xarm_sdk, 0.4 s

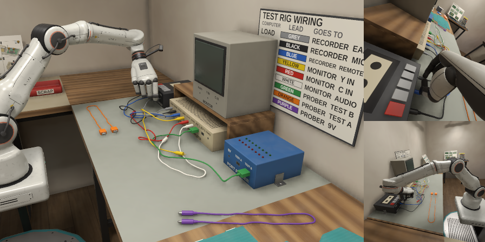R 677 167 33, 13 0 -99, -17 -99 -2, 0, tips 23 54 154, 26 78 157, 9 65 88, -15 62 78, -32 60 71. Base. Camera 223 -1093 519, 39 83 -40, 90 -43 0
arm.set_servo_cartesian([677.5, 167.5, 32.6, -178.9, -7.3, -10.0])
arm.set_gripper_position(0)
arm.move_thumb(22.5, 53.5, 154.4)
arm.move_index(26.0, 78.2, 157.1)
arm.move_middle(9.2, 64.7, 87.9)
arm.move_ring(-15.0, 61.9, 78.5)
arm.move_little(-31.8, 60.2, 71.4)
base.move(0.0, 0.0, 0.0)

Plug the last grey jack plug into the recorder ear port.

arm.set_servo_cartesian([682.4, 167.5, 32.6, -179.0, -7.4, -10.0])
arm.move_thumb(26.3, 73.7, 143.5)
arm.move_index(30.1, 57.2, 144.1)
arm.move_middle(9.2, 63.7, 88.9)
arm.move_ring(-15.0, 60.9, 79.5)
arm.move_little(-30.8, 59.2, 72.4)
